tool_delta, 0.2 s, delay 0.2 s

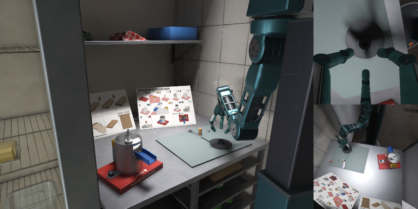R 363 489 1120, -1 100 0, -37 -1 -93, 55, tips 0 -36 153, 31 18 153, -31 18 153. Base. Camera 601, 0 29 96, 100 1 0

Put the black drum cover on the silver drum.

R508493530501501504501t500500500i500500500m500500500 B500500500
